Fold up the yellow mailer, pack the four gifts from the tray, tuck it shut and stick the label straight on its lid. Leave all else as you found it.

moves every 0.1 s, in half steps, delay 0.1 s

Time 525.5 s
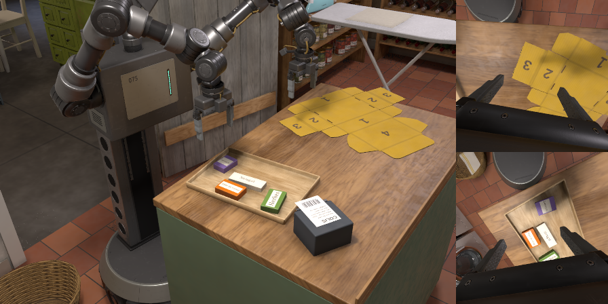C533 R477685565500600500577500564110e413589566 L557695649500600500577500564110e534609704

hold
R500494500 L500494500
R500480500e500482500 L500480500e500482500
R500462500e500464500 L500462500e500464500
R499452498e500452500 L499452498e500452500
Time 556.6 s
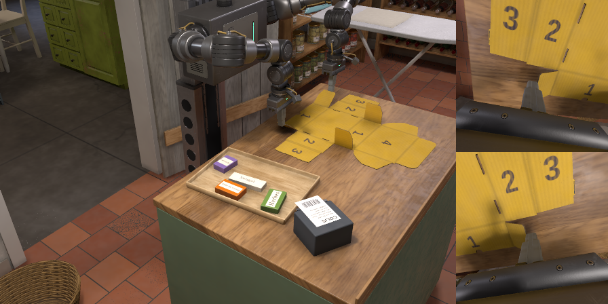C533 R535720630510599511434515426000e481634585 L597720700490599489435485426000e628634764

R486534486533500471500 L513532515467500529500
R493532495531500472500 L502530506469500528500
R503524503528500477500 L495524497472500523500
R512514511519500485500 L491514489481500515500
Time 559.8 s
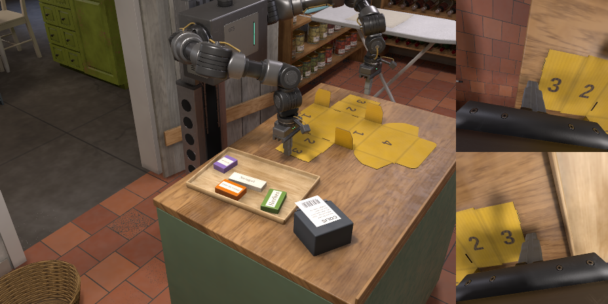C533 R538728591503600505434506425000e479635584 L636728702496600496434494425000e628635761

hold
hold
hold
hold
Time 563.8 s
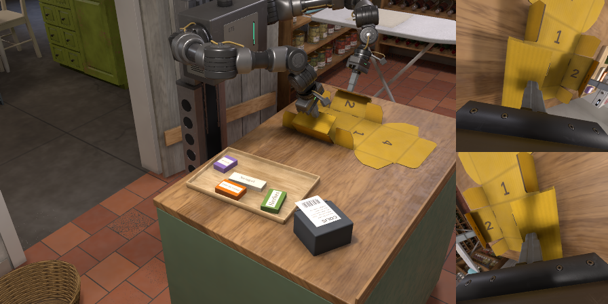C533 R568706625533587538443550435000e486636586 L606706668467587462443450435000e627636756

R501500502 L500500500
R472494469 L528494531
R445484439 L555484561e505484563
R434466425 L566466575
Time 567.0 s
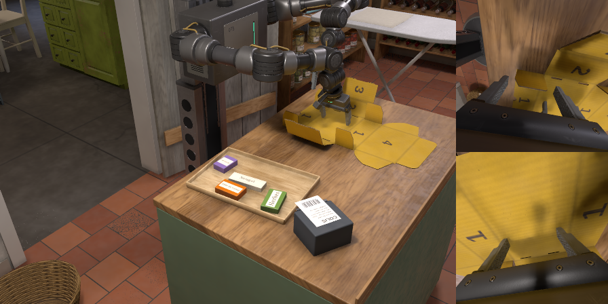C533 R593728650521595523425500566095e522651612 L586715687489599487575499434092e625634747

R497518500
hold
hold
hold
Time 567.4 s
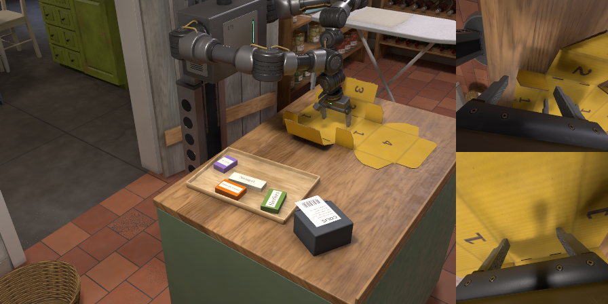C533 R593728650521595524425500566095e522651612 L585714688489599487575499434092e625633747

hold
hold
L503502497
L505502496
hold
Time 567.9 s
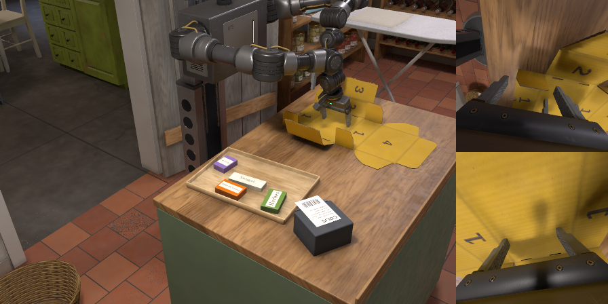C533 R593728650521595524425500566095e522651612 L586714687489599487575499434092e625633747

hold
hold
R497522500 L505540493
R497526500 L508572488
L508564491
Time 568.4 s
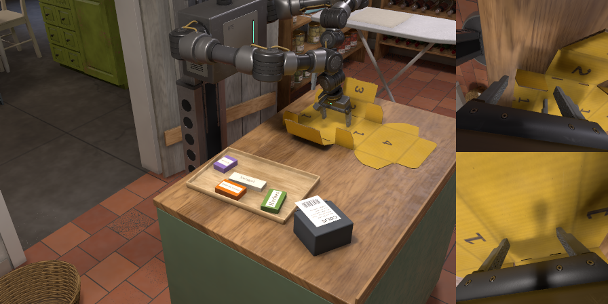C533 R593728650521595524425500566095e522651612 L586719687489599487575500433092e625639745

L508522494
L509484492
L515464487
L523456481
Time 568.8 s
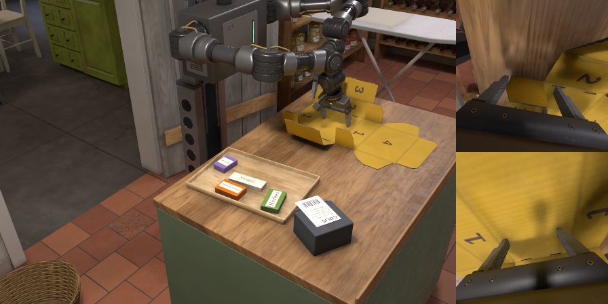C533 R593728650521595524425500566095e522651612 L587722685489599487575500433093e625639745

L529454476e490452498
L539458468500498500500e487444493
L546464462e487454490
L551474455e489472486
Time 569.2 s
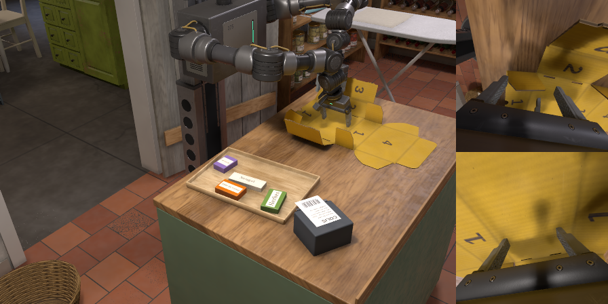C533 R593728650521595524425500566095e522651612 L592713681488599488575501434094e623629744

L555484453
L554494456
L553500457
L550510457
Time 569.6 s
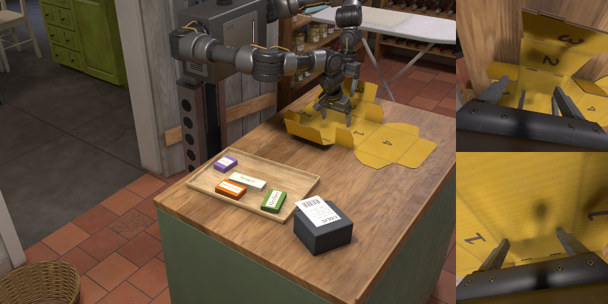C533 R593728650521595524425500566095e522651612 L602709673488598487575500434092e622628739

L547518459
L531520475
R497520500498500501483 L514516489
R495484504497500503500
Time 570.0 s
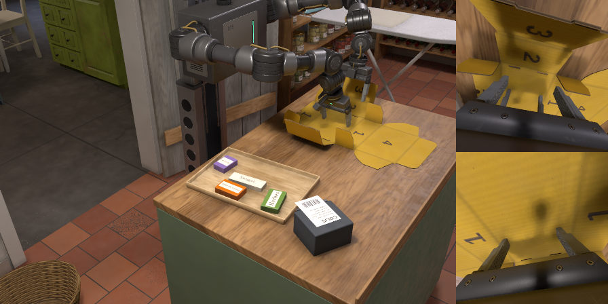C533 R593728650521595524425500566095e522651612 L609712666489599487575500434092e620630735

R492442506495500504466
R495402509497500503500 L500500500
R487394513495498504476e499416511
R468418534494498505500e500418516
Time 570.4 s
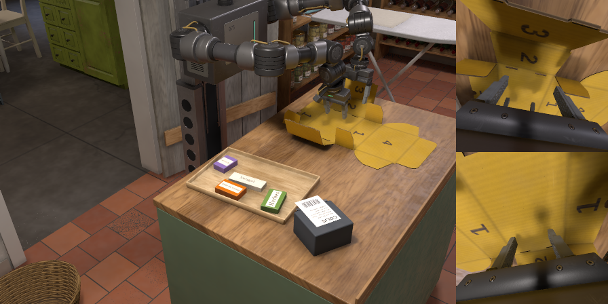C533 R592716652519596522425500566055e522640613 L610713666489599487575500434092e620630735

R450448556491500508482e498428517
R441478566492500509500e502452519
R446498560492500509493e506460523
R463534538e510494515
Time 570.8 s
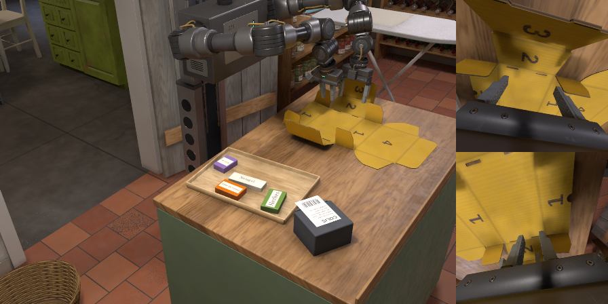C533 R582706662514598516425500566025e523628617 L610713666489599487575500434092e621630735

R483570514497500503497
R497592500
R502592499501500502491
R500578500
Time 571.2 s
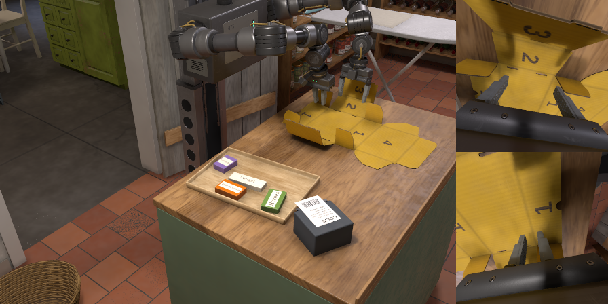C533 R579720665513598514425500566016e525637618 L610713666489599487575500434092e621630735

R498558501500500500486
R498530501
R500514500
hold
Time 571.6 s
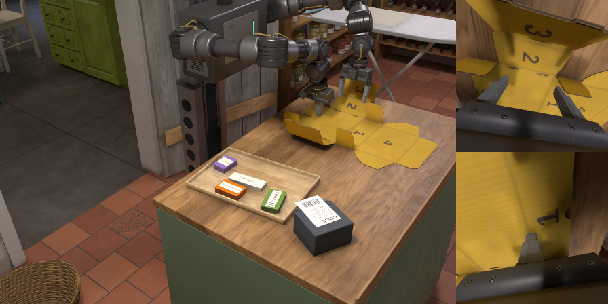C533 R579728666513598514425500566000e526642618 L609713666489599487575500434092e621630735

L505498496
L512470490
L526442479502500499500
L545444461503500497500
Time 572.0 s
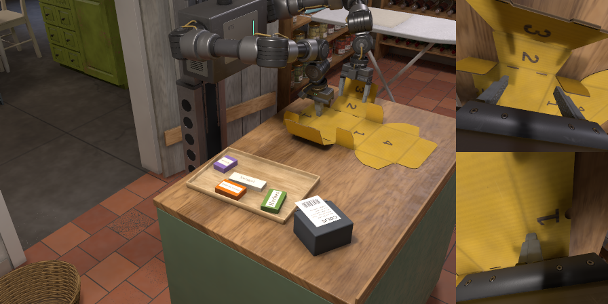C533 R579729666512598514425500566000e526642618 L611709665489599487575500434092e619627734

L561470445505500496500
L570502437508500494500
L567524440509500492500
L550552457506500492500
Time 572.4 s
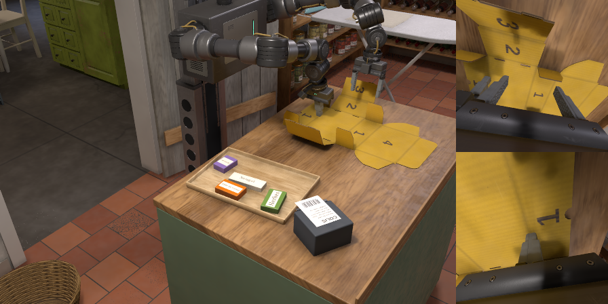C533 R579729666512598514425500566000e526642618 L623704655492599491575500434092e610626717

L530566473503500495500
L515554490
hold
hold
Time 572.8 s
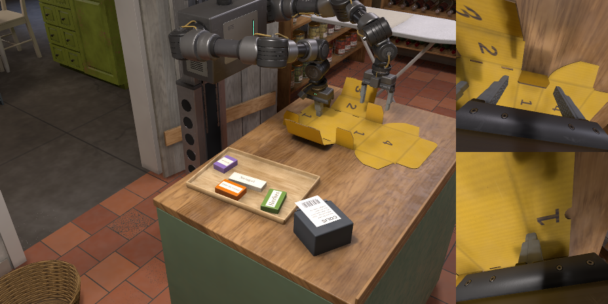C533 R579729666512598514425500566000e526642618 L628714650494600494575500434092e606633710

L502502499
hold
hold
R502490499500500500514 L497460503498500501500e500464513
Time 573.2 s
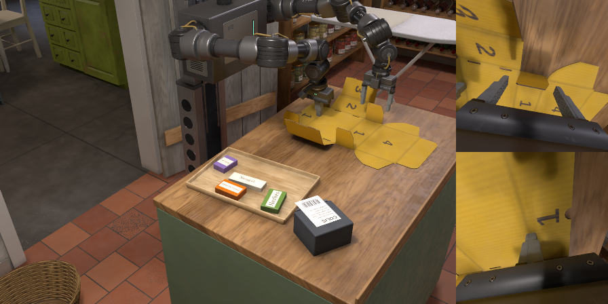C533 R579729666512598514425500566000e526642618 L628714650495600493575500434092e606633710

R505472493500500500535 L489426509497500503500
R518466480502500496500 L467426529495500504500
R529476469505500493540 L439460552495500504500e542450587
R537486460508500494533 L425482566494500505500
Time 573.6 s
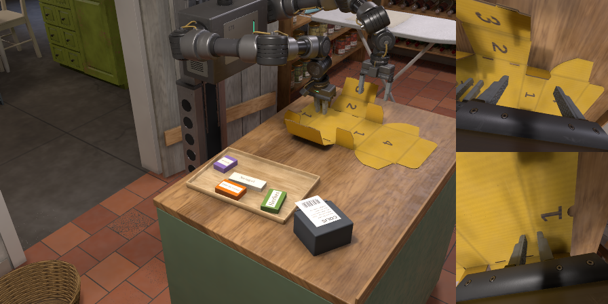C533 R582724662514598516425500566036e525639616 L622702655493599491575499434092e611622721

R540492457508500494539 L422492569495500507500
R536502458508500494500e491502489 L422496569495500507500
R531514462506500495531 L420500570
R528518464505500493500 L419502571
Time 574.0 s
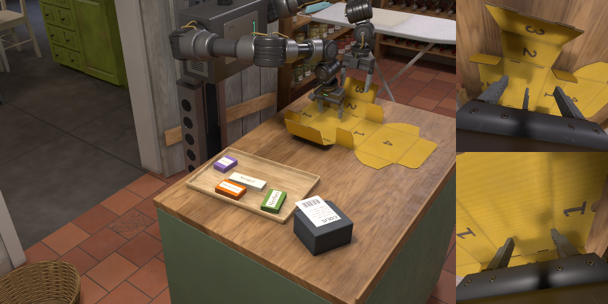C533 R589724654518596521425500566089e523640614 L606701669490599487575499434092e619621739

R526520471505500493500 L420504570e518500547
R516528479 L420508570e513496541
R506534492 L424508565500502503500e509496534
R500524500 L450506543
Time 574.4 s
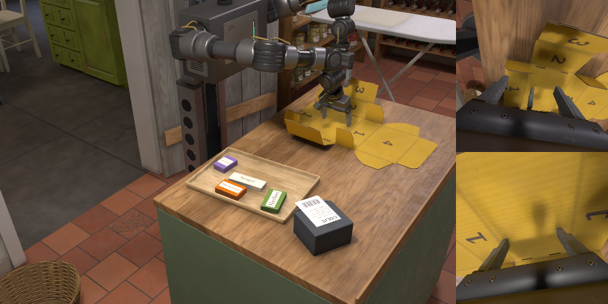C533 R593728650521595523425500566096e523644613 L590702683490599487575499434092e622620747

hold
hold
L503504497
hold
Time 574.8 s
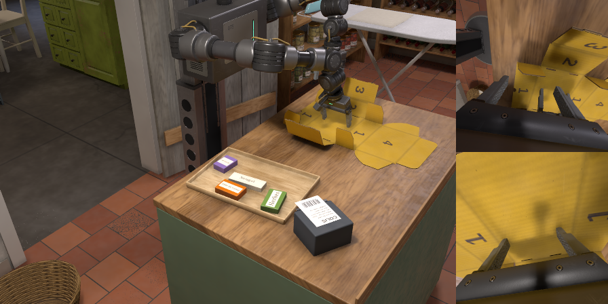C533 R593728650521595523425500566096e523644613 L588702685489598487575499434092e622620748

L500520500
R501520502 L500556500
R501522502 L498586501
R501524502 L500598503
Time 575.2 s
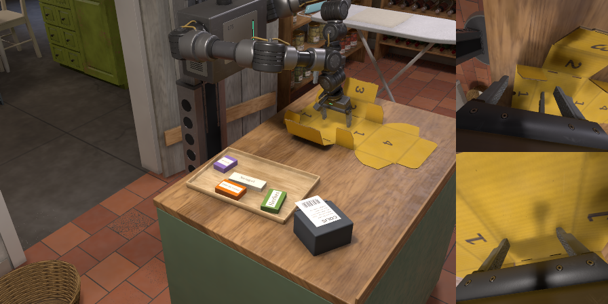C533 R593728650521595523425500566096e523644613 L587712686489599487575499433092e623627746

R501526502 L502576499
L506540495
L512504490
L517482486
